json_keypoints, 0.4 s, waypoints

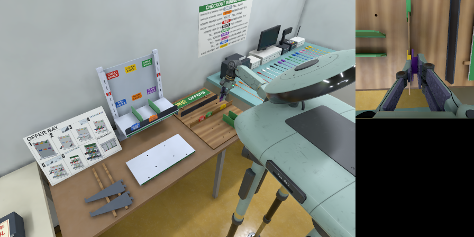R 799 -220 120, 1 25 -97, 98 20 6, 10. Base. Camera -163 526 983, 69 -28 -66, -41 -91 -5
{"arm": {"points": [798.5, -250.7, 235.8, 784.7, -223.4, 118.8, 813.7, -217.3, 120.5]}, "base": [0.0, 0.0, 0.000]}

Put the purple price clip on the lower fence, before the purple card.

{"arm": {"points": [785.7, -108.1, 293.9, 779.4, -78.2, 177.4, 798.9, -74.0, 179.1]}, "base": [0.0, 0.1, 0.000]}
